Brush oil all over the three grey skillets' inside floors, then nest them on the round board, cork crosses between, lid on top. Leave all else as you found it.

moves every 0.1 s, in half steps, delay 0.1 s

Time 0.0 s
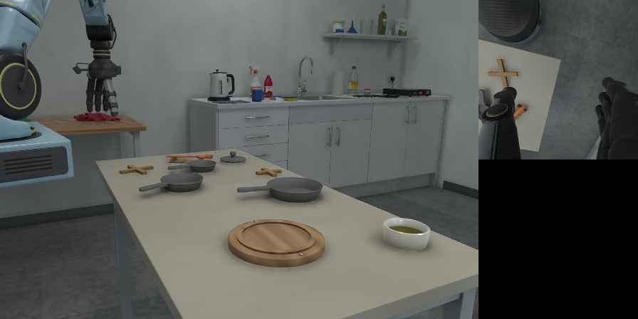C513 R377538618500600500442500581152t500408676i530590678m500590678r470590678e389405523

hold
R510504499500502500500t500503500i500497500m500497500r500497500
R526510496500508500500t500507500i500493500m500493500r500493500
R553520494502516500500t500510500i500490500m500490500r500490500
R577530491502522500500t500511500i500489500m500489500r500489500
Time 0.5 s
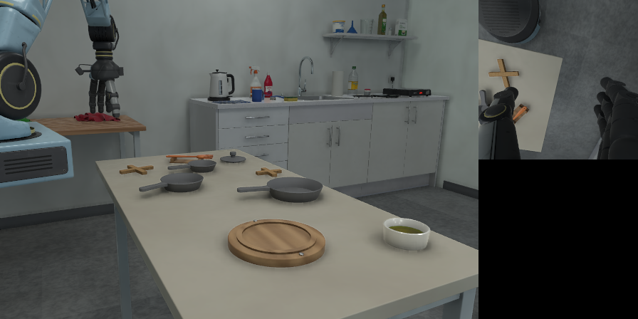C513 R383540618500600500446500584146t500414677i530583679m500583679r470583679e390405523

R593536488502526500500t500509499i500489499m500489499r500489499
R601540489504530500500t500508499i500489499m500489499r500489499
R605542487504532500500t500506500i500490500m500490500r500490500
R605542487504530500500t500506500i500490500m500490500r500490500
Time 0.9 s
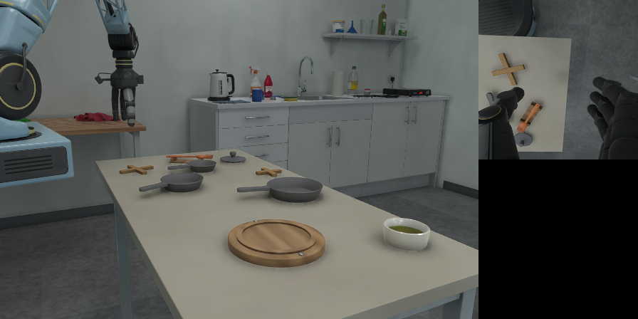C513 R403548615500600502465498594122t500424676i530570678m500570678r470570678e397407524

R605542487502530500500t500507500i500489500m500489500r500489500
R603542487502530500500t500508500i500488500m500488500r500488500
R605542487504530500500t500509499i500488500m500488500r500488500
R605542487504530500500t500509499i500488500m500488500r500488500
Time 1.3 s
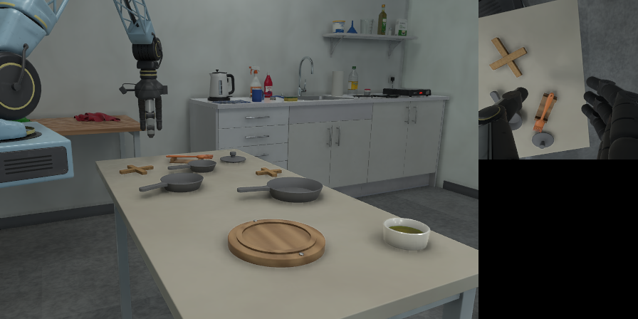C513 R424557613500600504486496599102t500432676i530557678m500557678r470557678e406411526

R603540487502530500500t500509500i500488500m500488500r500488500
R599538489502530498500t500510500i500488500m500488500r500488500
R585534490504526498500t500510500i500488500m500488500r500488500
R567526493504520498500t500511500i500488500m500488500r500488500
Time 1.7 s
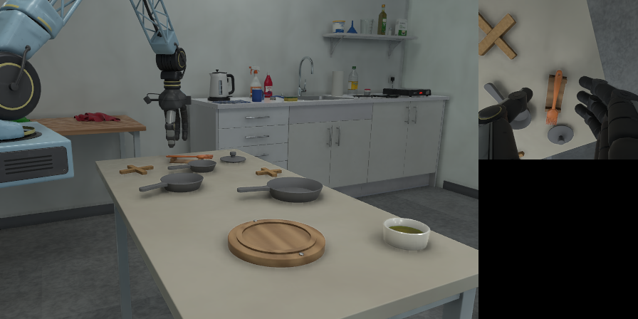C513 R443565611500600505505495600081t500440676i530545678m500545678r470545678e412415528

R544516495502512500500t500510500i500488500m500488500r500488500
R522508498500506500500t500511500i500489500m500489500r500489500
R508504499t500511500i500495500m500495500r500495500
Rt500512500i500496500m500496500r500496500
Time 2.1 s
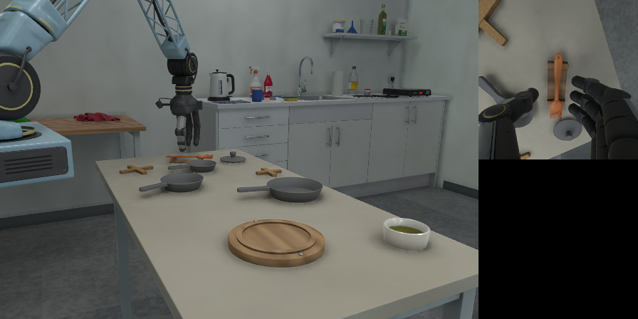C513 R451568610501600506513494599054t500453676i530530678m500530678r470530678e417418530

Rt500512500
Rt500512500
Rt500503499i500497499m500497499r500497499
Rt500501500i500499500m500499500r500499500
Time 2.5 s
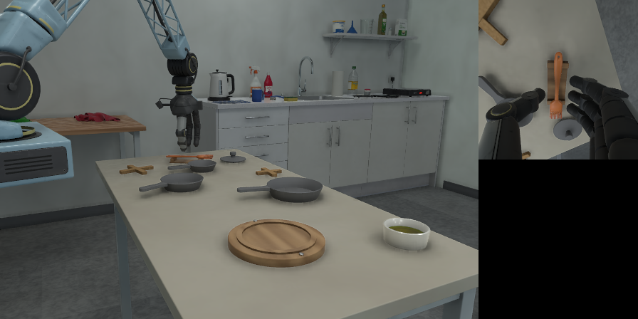C513 R451568610501600506513494599040t500465676i530528678m500528678r470528678e417418530

Rt500502500
R500512500t500505500i500497500m500497500r500497500
R498530502i500496500m500496500r500496500
R498544502t500505500
R500546502t500505500
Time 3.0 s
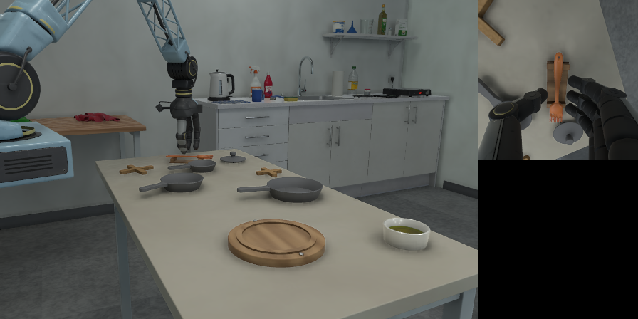C513 R451573610501600506513494599033t500469676i530525678m500525678r470525678e418421532

R500536500t500505500
R500522500t500505499i500498500m500498500r500498500
R498510500t500501500i500500501m500500501r500500501
Rt500503499i500499500m500499500r500499500
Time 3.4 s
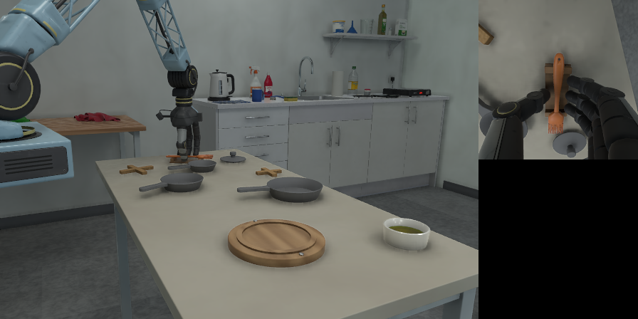C513 R450579610501600506513494599026t500474675i530523678m500523678r470523678e420424535

Rt500500501i500501500m500501500r500501500
hold
Ri500499500m500499500r500499500
Rt500503500i500496500m500496500r500496500
Rt500506500i500495500m500495500r500495500
Ri500495500m500495500r500495500
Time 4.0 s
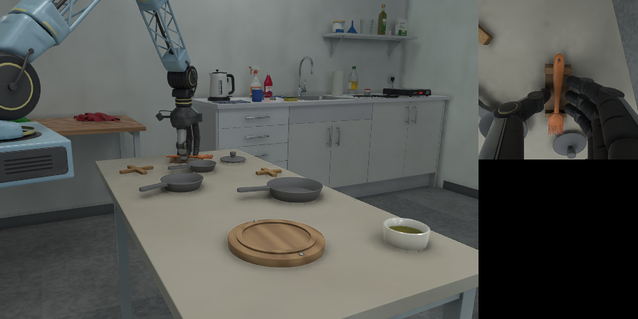C513 R450579611501600506513494599024t500475676i530522678m500522678r470522678e420424535

Rt500505500i500495500m500495500r500495500
Rt500506500i500495500m500495500r500495500
Rt500506500i500495500m500495500r500495500
Rt500506500i500495500m500495500r500495500
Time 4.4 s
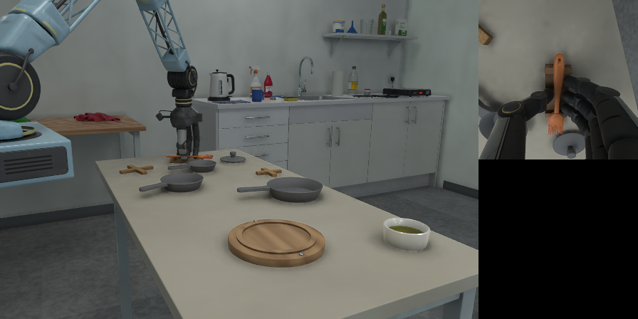C513 R450579611501600506513494599012t500481676i530517678m500516678r470516678e420424535

Rt500501500i500499500m500499500r500499500
Rt500509496i500496498m500496498r500496498
Rt500517491i500492496m500492496r500492496
Rt500523489i500488495m500489495r500489495
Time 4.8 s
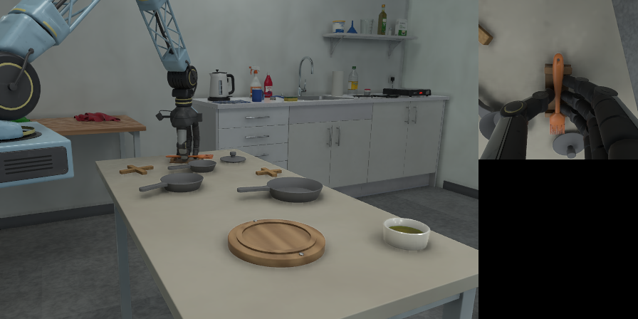C513 R450579611501600506513494599009t500483676i530515678m500515678r470515678e420424535

hold
R500488498m500489496r500489496
R500470498
R500452500
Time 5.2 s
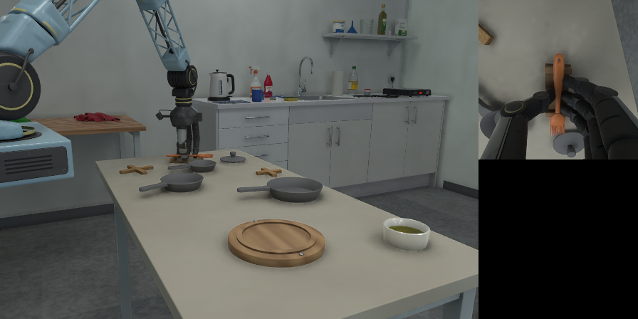C513 R450577610501600506513494599007t500484675i530515678m500515678r470515678e419423535

R500444500
R502452500
R500472498
R500488500
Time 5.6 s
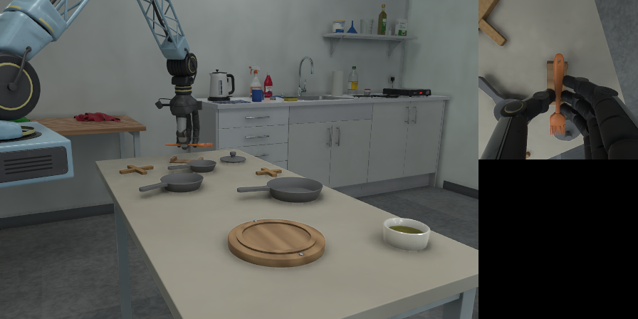C513 R451567610501600506513494599007t500484675i530515678m500515678r470515678e417418529

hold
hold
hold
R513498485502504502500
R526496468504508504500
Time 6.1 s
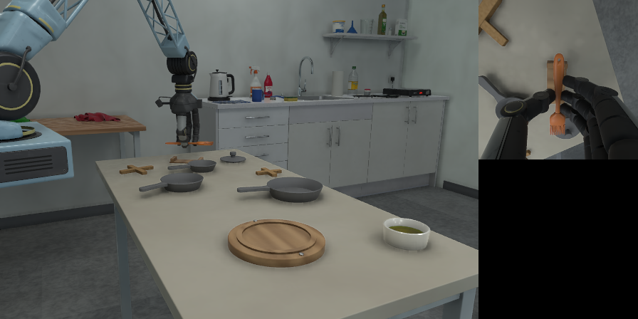C513 R450567610501600506513494599007t500484675i530515678m500515678r470515678e417417529

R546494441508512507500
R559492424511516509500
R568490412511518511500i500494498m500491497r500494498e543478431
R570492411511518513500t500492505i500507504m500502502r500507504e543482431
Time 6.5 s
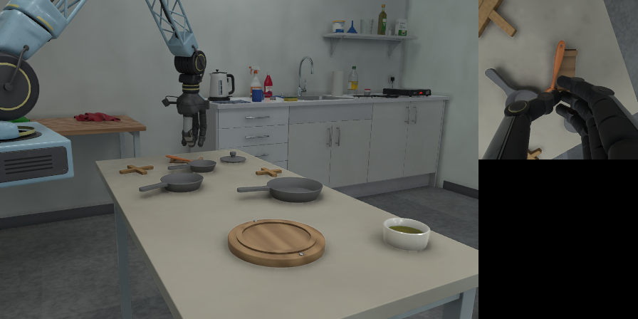C513 R460565598497599512523489597000t500495671i530505674m500512677r470505674e425413517

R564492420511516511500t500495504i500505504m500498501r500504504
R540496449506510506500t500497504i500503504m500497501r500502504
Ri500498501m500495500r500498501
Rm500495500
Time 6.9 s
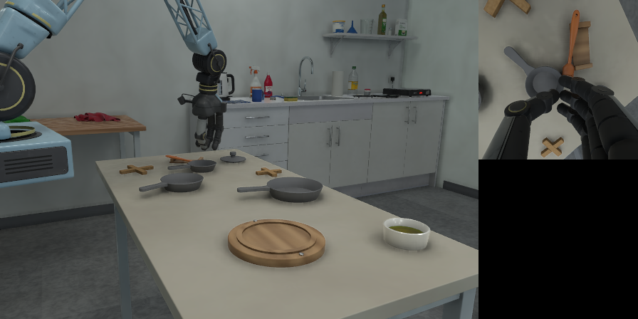C513 R471564584492598519533485593000t500490675i530509678m500512678r470508678e430412508

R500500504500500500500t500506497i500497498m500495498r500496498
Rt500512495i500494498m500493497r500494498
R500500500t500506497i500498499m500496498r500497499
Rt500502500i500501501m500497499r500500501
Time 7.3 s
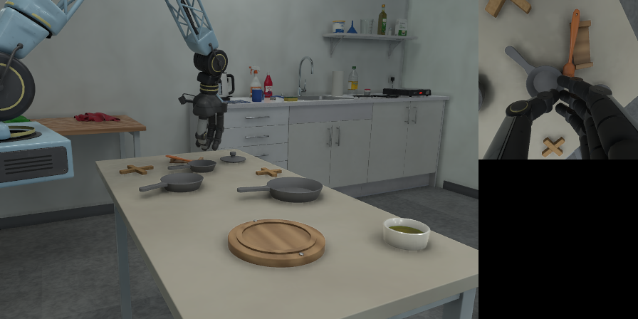C513 R471564585492598519533485593000t500492675i530504676m500511679r470503677e431412508

R496500504t500499500i500504501m500497499r500503501
R487502513498500500500t500492501i500510502m500504500r500510502
R472508528496502500500t500483500i500518501m500510499r500516500
R453514545492502497500t500484500i500520501m500514499r500516500
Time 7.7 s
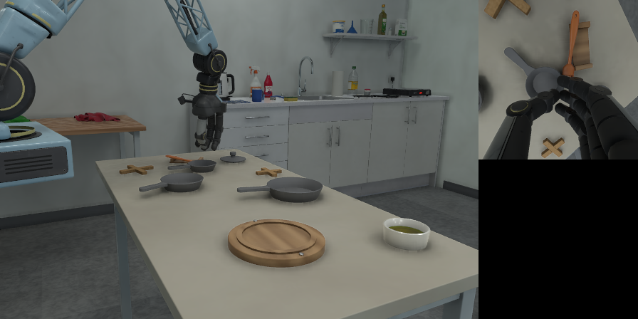C513 R470564586492598518533485593000t500490676i530507677m500512679r470506678e430412509

R440518554490504497500t500484500m500513500r500517500
R434518560490504497500m500509500
R440516556492502497500
R453514545494502500500t500497500
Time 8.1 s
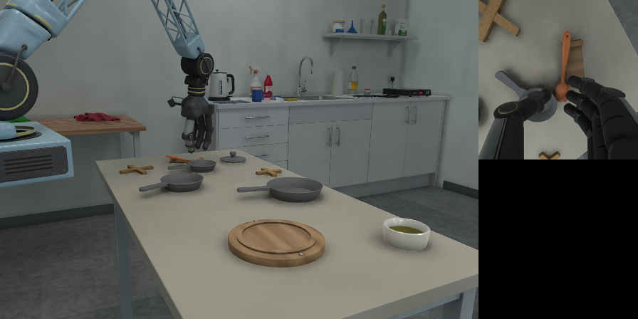C513 R457568598494599512535491593031t500472676i530527678m500526678r470526678e421415522

R468510530496502500500
R483506517
R491500507
R498500502500500500500
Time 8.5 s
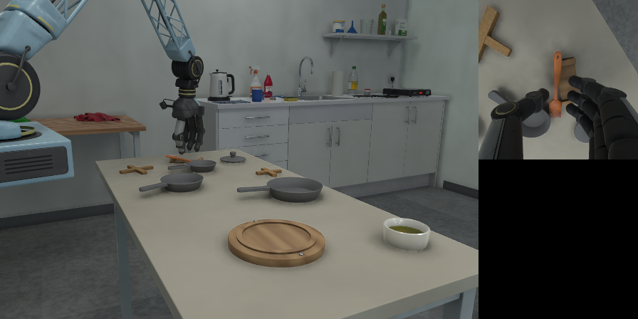C513 R451570603494599509536494593034t500471676i530527678m500528678r470528678e419417527

hold
hold
hold
R496510500t500503500i500496500m500497500r500497500
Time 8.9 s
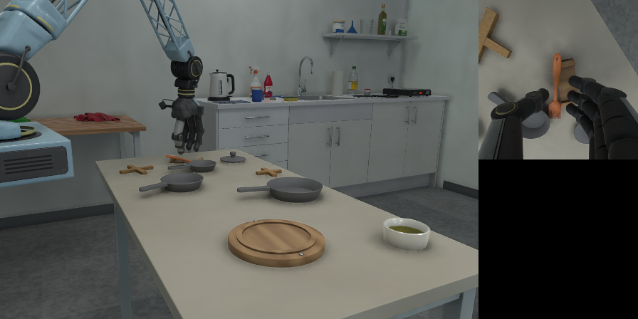C513 R451570603494599509536494593034t500471676i530527678m500528678r470528678e419417527

R490524501i500498500m500499500r500499500
R490534501t500510497i500494498m500495499r500495499
R494536500t500502500i500498500m500498500r500498500
R498532500t500506498i500496499m500497499r500496499
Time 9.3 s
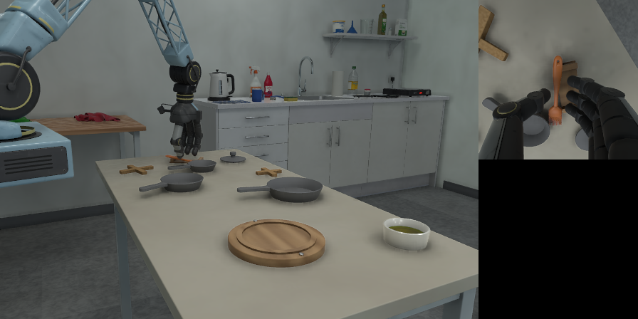C513 R449575604494599509536494593026t500475675i530524678m500525678r470525678e419419529

R500526500t500510497i500493499m500494499r500494499
R500518500t500499500i500499500m500500501r500499500
Rt500496502i500502501m500501501r500501501
R500504498t500492503
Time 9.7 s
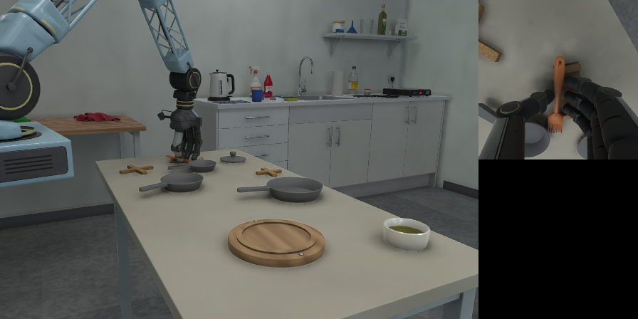C513 R449579604494599509535494593021t500479674i530520678m500522678r470521677e421422532

Rt500495502m500501500r500504502
Rt500498501
Ri500501500r500505502
Rt500502500i500498500m500498500r500502502
Rt500506500i500494500m500495500r500498501
Rr500497501
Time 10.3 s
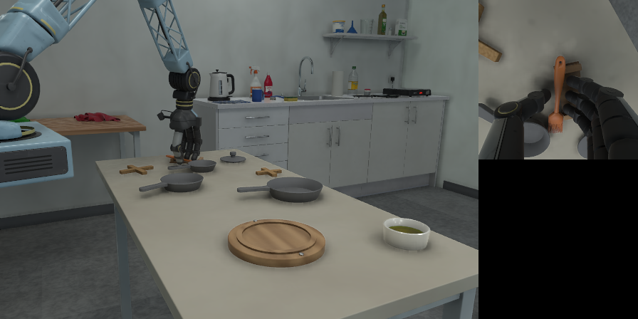C513 R449579604495599509535493593025t500475676i530522678m500523678r470521677e421421532

Rt500505500i500494500m500495500r500497501
Rt500506500i500494500m500495500r500496501
Rt500505500i500494500m500495500
Rt500501500i500499499m500495500r500495500
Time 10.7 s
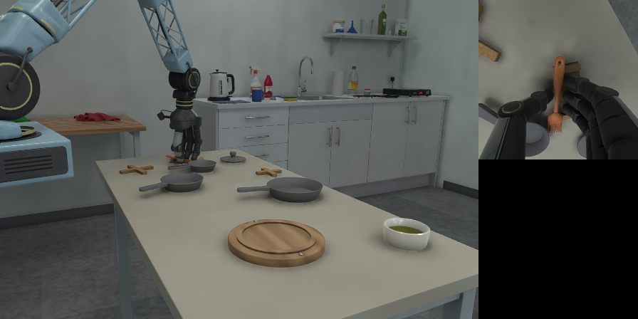C513 R449579604495599509535493593013t500480676i530516679m500517678r470519678e421421531

R500506498498500502500t500500499m500495500r500494500
Rm500495500
Rm500499500r500494500
Rr500494500
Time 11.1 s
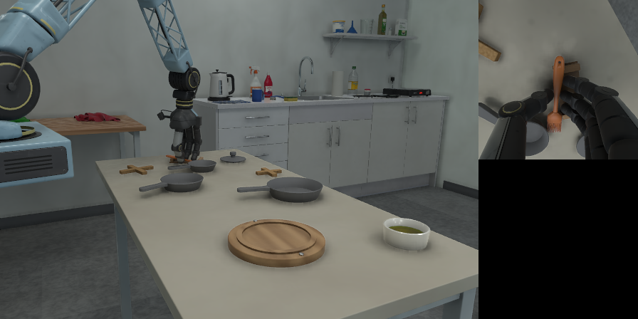C513 R449579604495599509535493593010t500479676i530516678m500512679r470516678e420421532

hold
Rr500494500
Rr500494499
Rr500494499
Rm500499499r500499499
Rt500510497i500496499m500495498r500496499
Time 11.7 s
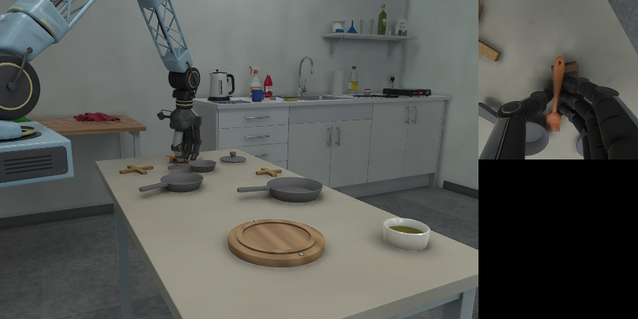C513 R449579604495600509535493593011t500479676i530516678m500513678r470512678e420421532

Rt500518493i500491497m500490496r500493497
R500504496t500523490i500488495m500488495r500489496
R500490496t500521490m500488495
R500474498i500488495m500487495
R502454500
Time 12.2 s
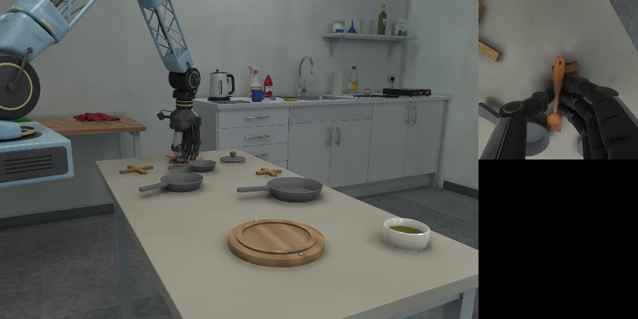C513 R449578604495600508535494593007t500482675i530515677m500512678r470510677e420420530

R500444500i500489496
R500456500r500490496
R500476498
R500492500
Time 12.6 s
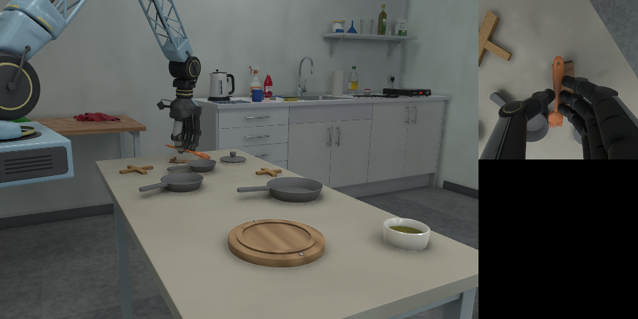C513 R449569603494599509535494593006t500482675i530514677m500512678r470510678e418416527

hold
hold
hold
R502504506498494496500
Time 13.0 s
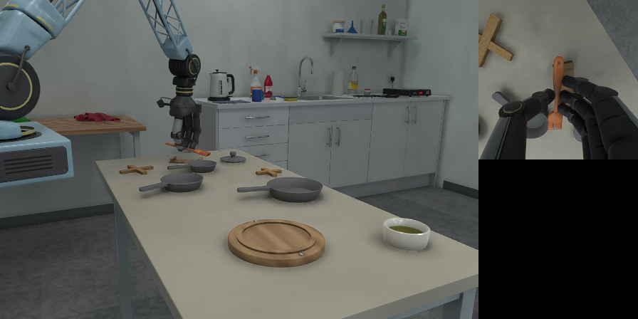C513 R449568604494599508535494593006t500482675i530514677m500512678r470510678e417416526

R499508512499486490500
R498512522497478482500
R498514524498476478500
R498518526498474478500
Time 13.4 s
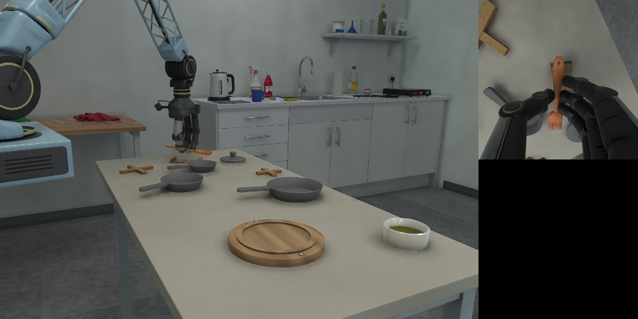C513 R449571607504600507522493597006t500482675i530514677m500512678r470510678e413417531

R498524522497478480500
R501528516497486486500
R499530508498494494500
R502522500500498498500
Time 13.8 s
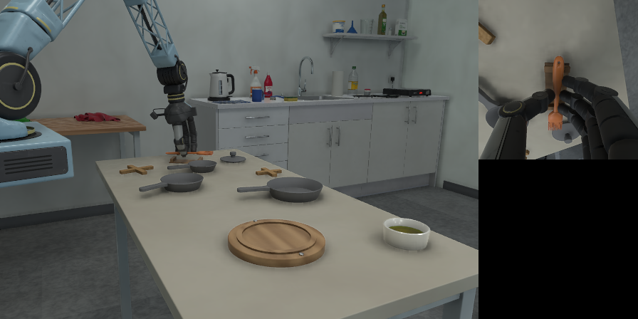C513 R449576611513599506510493599006t500482675i530514677m500512678r470510678e408421538

R500514498
hold
hold
hold
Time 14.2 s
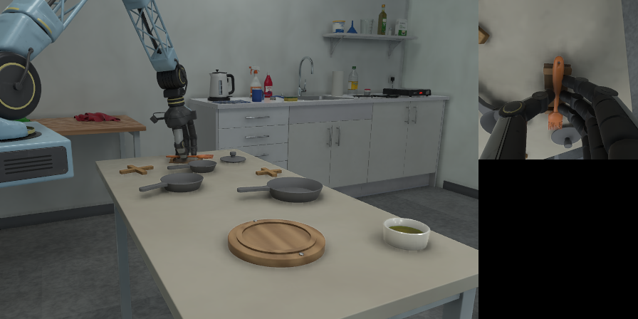C513 R449578611513599506510493599006t500482675i530514677m500512678r470510678e408422539

Rt500515494i500492497m500490496r500493497
Rt500505498i500497499m500496499r500498499
Rt500499500i500501500m500501500r500501500
hold
Ri500501500m500501500r500501500
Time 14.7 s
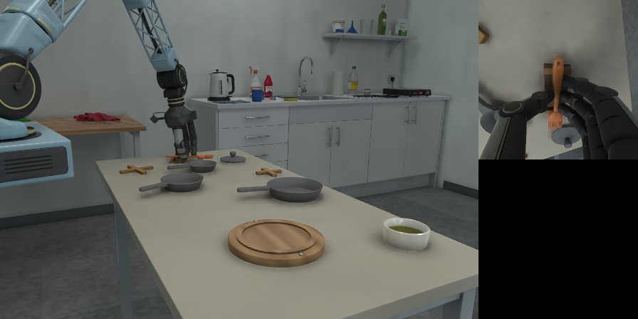C513 R449578611513599506510493599009t500480676i530515677m500513678r470511678e408422539

Rt500500499i500501500m500501500r500501500
Rt500497500i500503500m500503500r500503500
Rt500496500i500505500m500505500r500504500
Rt500496500i500504500
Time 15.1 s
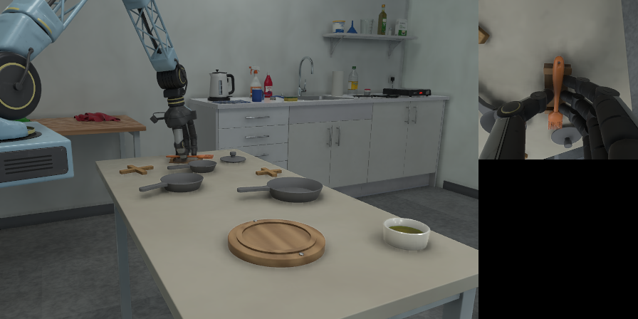C513 R449578611513599506510493599014t500478676i530518677m500516678r470514678e408422539

Rt500498500i500502500m500505500r500505500
Rr500506500
R502502498500500506500t500501500i500501500
R504504498499498512500
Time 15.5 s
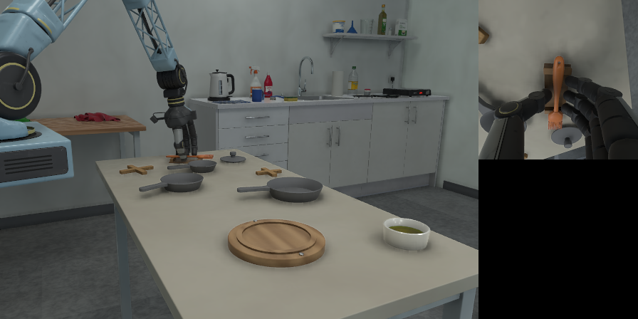C513 R449578611512599506510493599021t500476676i530520677m500520678r470520678e409422538

R508504499501498516500
R504502498501500516500
R502500500501500512500
R502502500
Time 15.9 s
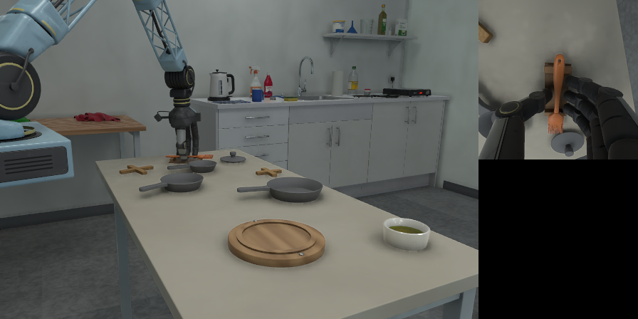C513 R450579611502600506510494599020t500477675i530521678m500521678r470521678e418423536

hold
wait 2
Rt500503500i500498500m500496499r500497500
Rt500504500i500496500m500494499r500495500
Rm500495500
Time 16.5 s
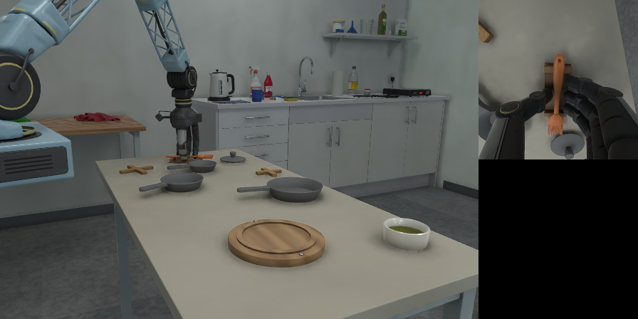C513 R450579611501600506510494599016t500479675i530520678m500518678r470519678e419424535

Rt500504500i500496500m500496500r500495500
Rt500504500i500496500m500496500r500495500
Rt500499500m500495500r500495500
Ri500501500m500501500r500495500
